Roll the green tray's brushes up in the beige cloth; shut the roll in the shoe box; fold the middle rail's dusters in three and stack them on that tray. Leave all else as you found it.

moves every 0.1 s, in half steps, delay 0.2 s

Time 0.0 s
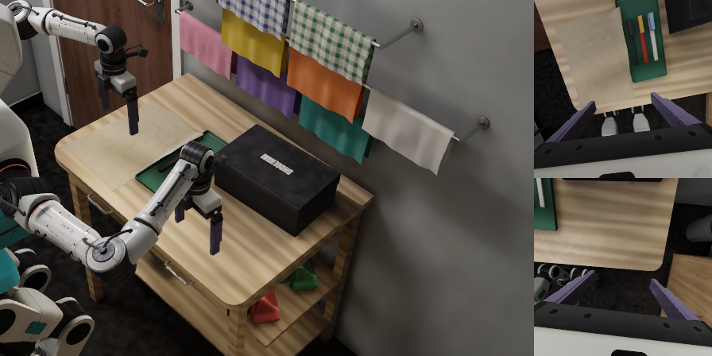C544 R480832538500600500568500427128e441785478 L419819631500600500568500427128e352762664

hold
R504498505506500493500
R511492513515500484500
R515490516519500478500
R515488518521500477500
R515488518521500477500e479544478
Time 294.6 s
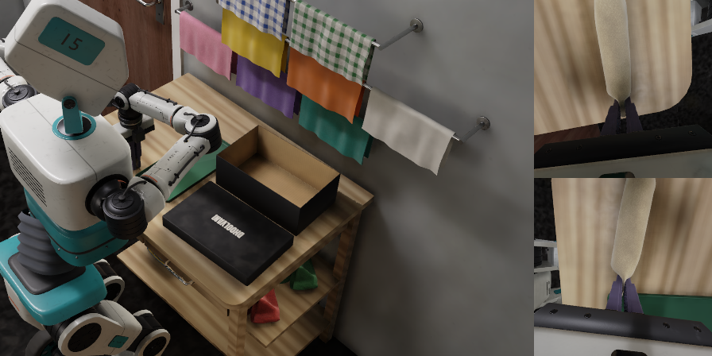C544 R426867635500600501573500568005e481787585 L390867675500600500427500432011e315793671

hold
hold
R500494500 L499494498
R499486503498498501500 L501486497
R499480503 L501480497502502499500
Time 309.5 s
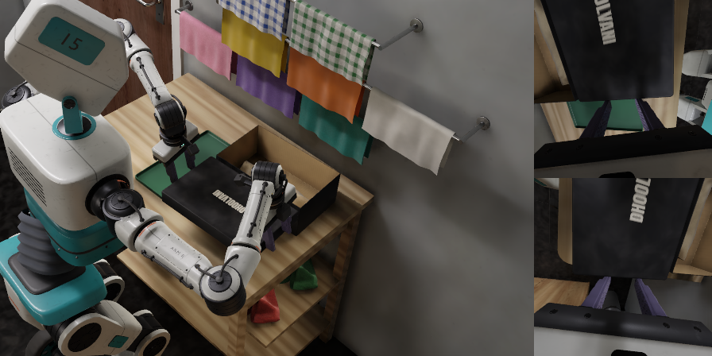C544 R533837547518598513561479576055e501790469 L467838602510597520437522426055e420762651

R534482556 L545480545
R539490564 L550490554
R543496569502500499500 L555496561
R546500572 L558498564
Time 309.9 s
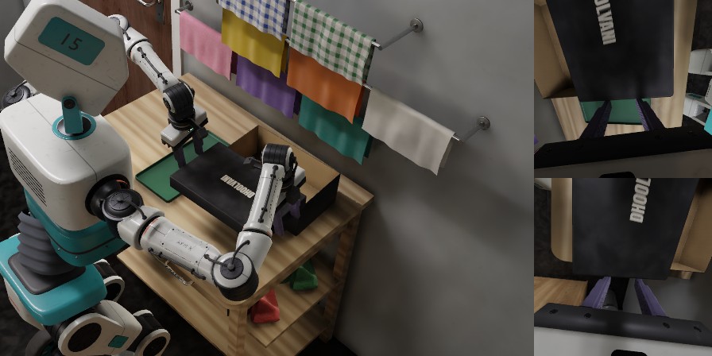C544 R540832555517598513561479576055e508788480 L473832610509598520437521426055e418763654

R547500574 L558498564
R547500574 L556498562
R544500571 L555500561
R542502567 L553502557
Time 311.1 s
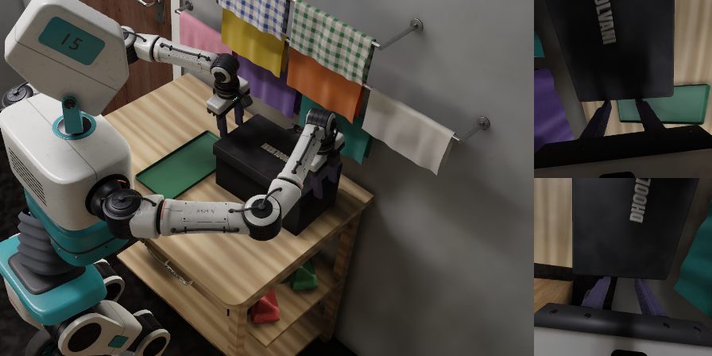C544 R565833589518598513562479576055e519786516 L499834644509598520437521425055e422772655

R492504507 L506502493
R492502507
hold
hold
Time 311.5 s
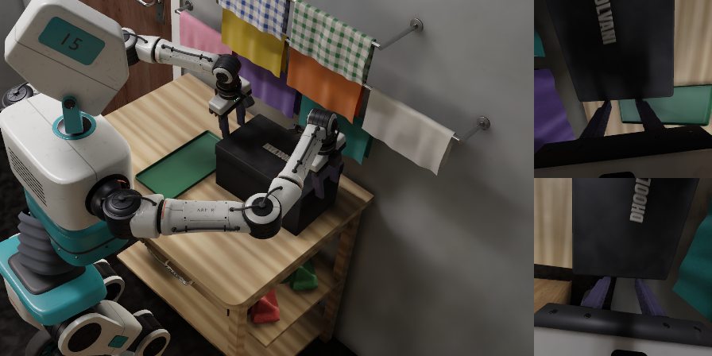C544 R566835589518597513562478576055e519787516 L500835645509598520437521426055e422773655

hold
R495502508 L506500493
L504502494
R495504508 L504504494
R494504507 L504504494
R494506507 L504506494
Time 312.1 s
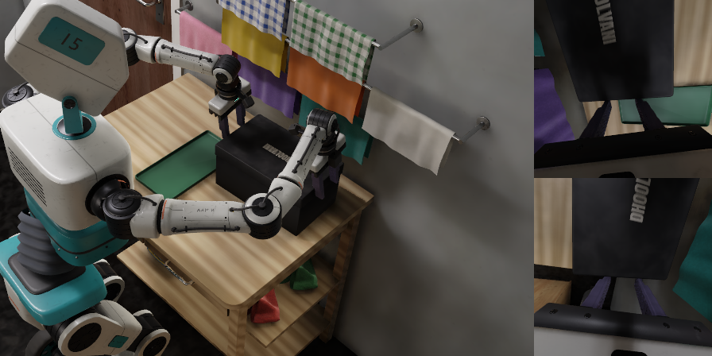C544 R566835590518597513561478576055e519787517 L500835645510598520437521425055e422773655

R494506507 L504506494
R494508507 L504508494
R496510506 L506508493
R496512506 L506508493
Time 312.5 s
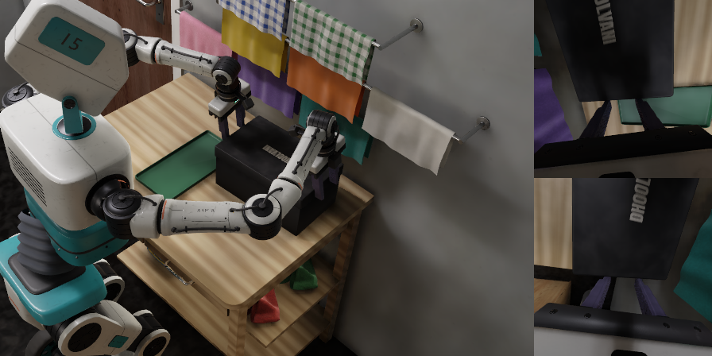C544 R566836590518597513561478576055e519787516 L499837645509598520437521425055e422774656

L504506494
R493502505
hold
hold
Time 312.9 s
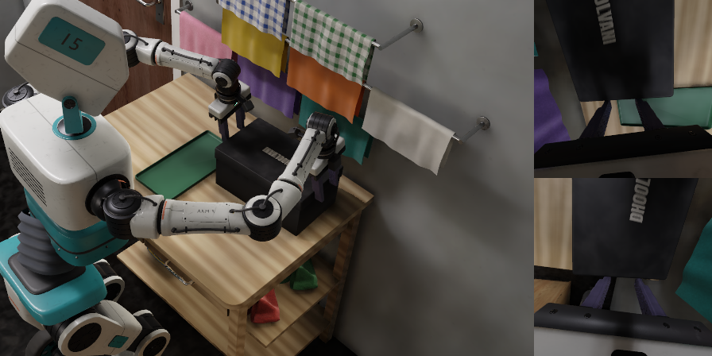C544 R566838590518597513561478576055e519788516 L499839645510598520437521425055e422775656

hold
R494504507 L506500493
R494510507 L506504493
R492512507 L507508491
R492512507 L507510491
R491512510 L507510491
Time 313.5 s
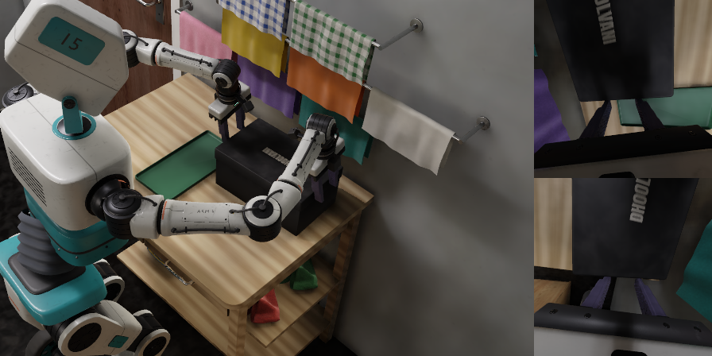C544 R566839590518597513561478576055e519789516 L500839645509598520437521425055e422775656

R491514510 L507510491
R491512510 L507510491
R491510510 L507508491
R491508510 L507506491
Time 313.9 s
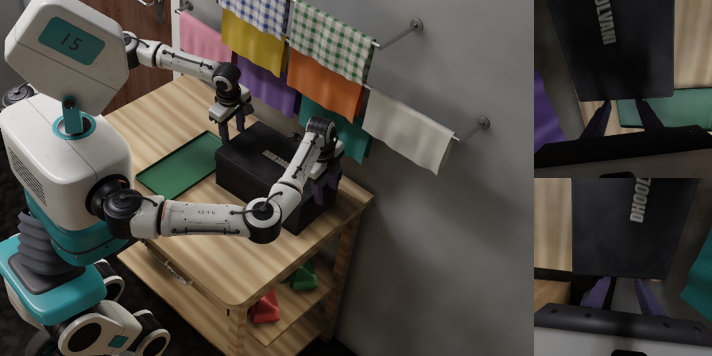C544 R566842590519597513561478576055e519790516 L500842645509598520437521426055e422777656

R490508508 L507506491
R491506510 L507506491
R489506511 L507504491
R489506511 L507504491
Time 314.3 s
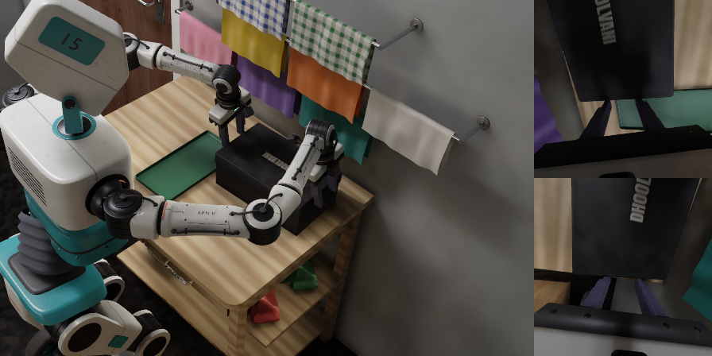C544 R566844589519597513561478576055e519791515 L500844645509597520437521426055e422777656

R491508510 L507506491
R491510510 L507508491
hold
hold
L507504491
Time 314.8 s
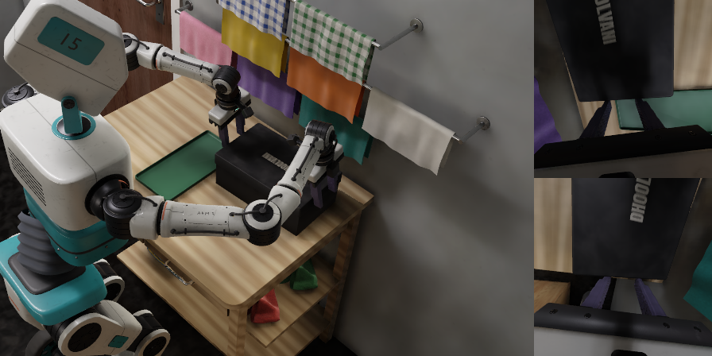C544 R566844589519597513561478576055e519791515 L500844645510598520437521426055e422778656

R491504510 L507502491
R491502510 L507498491
R491498510 L505494492
R491494510 L505492492
R493490509 L507488491
R493488509 L507486491
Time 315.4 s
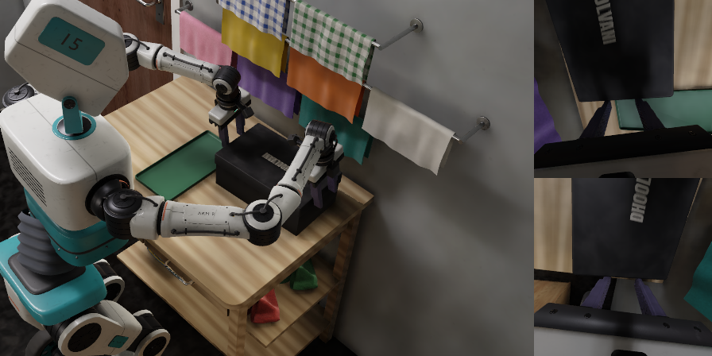C544 R566844590518597513561478576055e519791515 L500844645509598520437521426055e422778656

hold
hold
hold
L505498492
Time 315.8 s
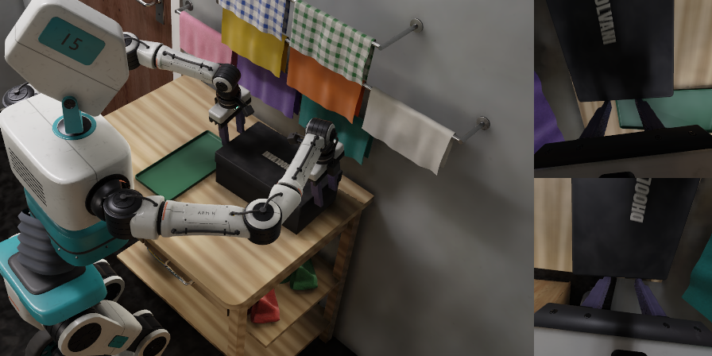C544 R566842590518597513561478576055e519790516 L500842645509598520437521425055e422777656

R490502508 L505500492
R490504508 L506504493
R493506509 L508504493
R493506509 L507504491
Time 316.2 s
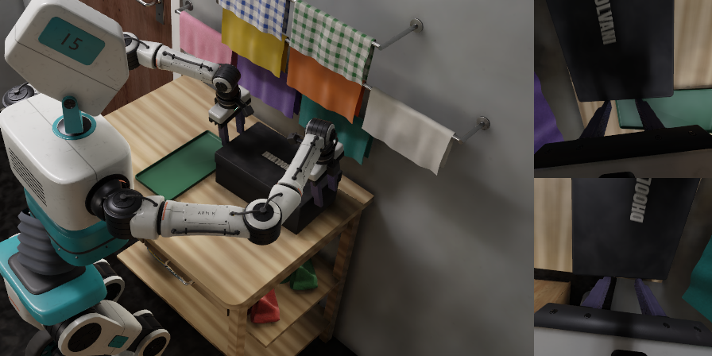C544 R566843589518597513561478576055e519791515 L500843645509598520437521426055e422777656

R493506509 L505504492
L505504492
hold
hold
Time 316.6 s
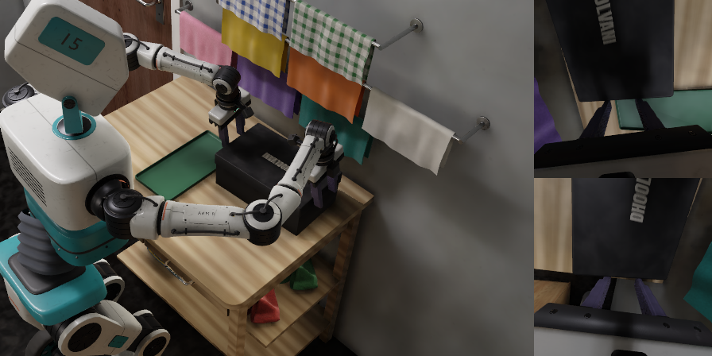C544 R566844590518597513561478576055e519791516 L500844645509598520437521426055e422778656

hold
R500502500505500507500 L497500499493500494500
R509498495511500511500 L489496504491500488500
R511482489 L486480509
R505464492506500500500 L493462505500498496500
R502452495507500495500 L496450500505500496500
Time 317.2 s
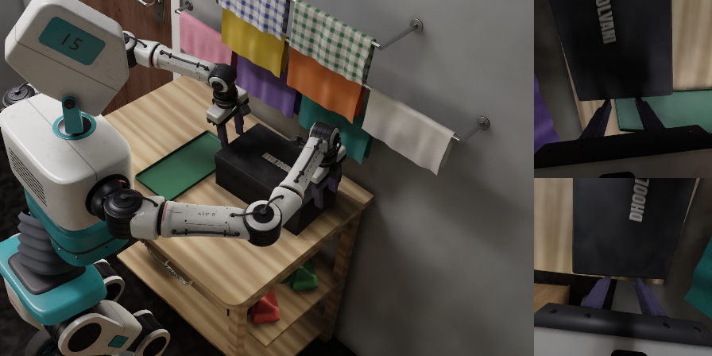C544 R567843589514598517562478575055e519791514 L498843645514598516438522425055e418777662

R498448494508500493500 L495446498508500493500
R491454499510500492500 L494456500512500491500
R488468502510502492500 L494468502512500491500
R493484503506500493500 L496484501506500493500
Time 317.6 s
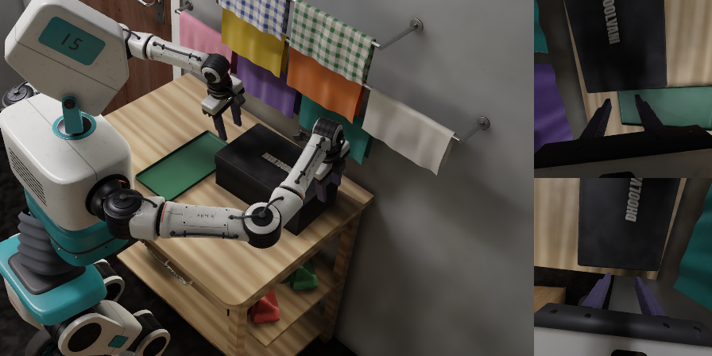C544 R567833588517596523561472574055e518789509 L497833645519596521439528426055e415772662

R497494503
hold
hold
R491488504509502495500 L493490505511500496500e488484502
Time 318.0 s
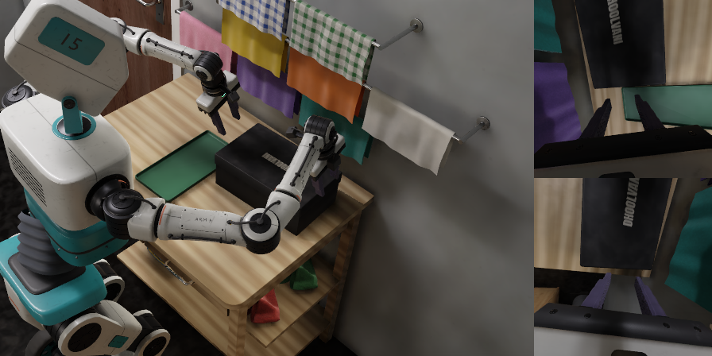C544 R565830588521594526560466573055e518789507 L496830646523594525440533427055e414770663

R478478510518504485500 L485478512521502488500e479474508
R465474520523504481500 L482474513523502483500e473472512
R456478530523502481500 L482478515525502480500
R450482536524502478500 L483482517526502479500
